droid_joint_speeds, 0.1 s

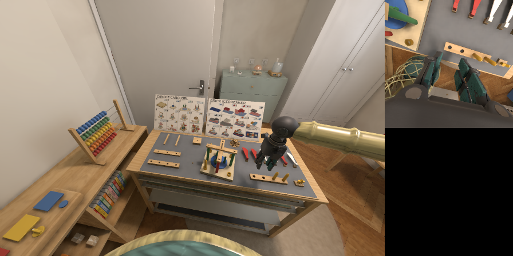R joints 108 55 71 123 96 80 -121, 613 -206 168, 0 1 -100, 12 -99 -1, 39. Torso joints 589. Base. Camera 133 23 701, 76 22 -61, 28 -96 0

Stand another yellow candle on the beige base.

[0.01, 0.28, -0.12, -0.15, -0.07, 0.00, -0.43, 0.65, 0.000, 0.000, 0.000, 0.00]
